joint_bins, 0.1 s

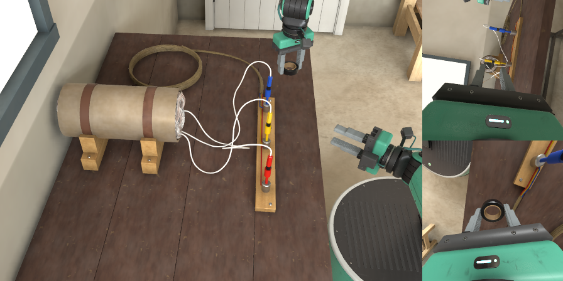R joints 84 43 -98 116 81 -81 -43, 492 -164 85, -1 0 -100, 89 46 -1, 51. L joints 51 61 -119 138 -73 -68 21, 385 150 111, 87 -49 1, 1 1 -100, 34. Torso joints 633. Base. Camera 627 1022 968, 6 -70 -72, -100 -8 -1

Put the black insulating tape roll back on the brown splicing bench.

127 139 129 127 128 130 119 95 128 128 128 128 128 128 128 79 128 128 128 128
